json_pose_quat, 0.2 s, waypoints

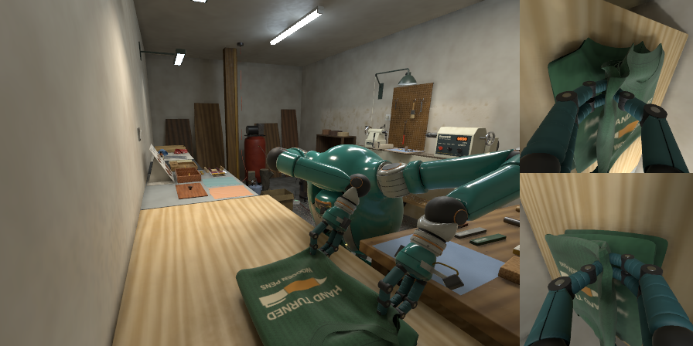R 428 184 83, 55 -16 -82, -79 22 -58, 4, tips 0 -11 145, 12 9 146, -12 10 146. L 493 427 86, 56 -15 -82, 79 -22 58, 3, tips 0 15 146, 12 -5 147, -12 -6 146. Base. Camera 970 621 474, -59 -78 -21, -80 60 0
{"right": {"position": [0.428, 0.184, 0.083], "rotation": [0.182, -0.574, 0.761, -0.242], "gripper": 0.004, "thumb": [0.000, -0.011, 0.145], "index": [0.012, 0.009, 0.146], "middle": [-0.012, 0.010, 0.146]}, "left": {"position": [0.493, 0.427, 0.086], "rotation": [0.241, 0.759, 0.577, 0.183], "gripper": 0.003, "thumb": [0.000, 0.015, 0.146], "index": [0.012, -0.005, 0.147], "middle": [-0.012, -0.006, 0.146]}, "base": [0.000, 0.000, 0.000]}

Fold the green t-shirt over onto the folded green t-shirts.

{"right": {"position": [0.416, 0.188, 0.080], "rotation": [0.181, -0.574, 0.761, -0.241], "gripper": 0.000, "thumb": [0.000, 0.012, 0.132], "index": [0.012, -0.009, 0.137], "middle": [-0.012, -0.009, 0.137]}, "left": {"position": [0.479, 0.430, 0.082], "rotation": [0.240, 0.758, 0.578, 0.183], "gripper": 0.000, "thumb": [0.000, -0.011, 0.131], "index": [0.012, 0.017, 0.135], "middle": [-0.012, 0.012, 0.136]}}
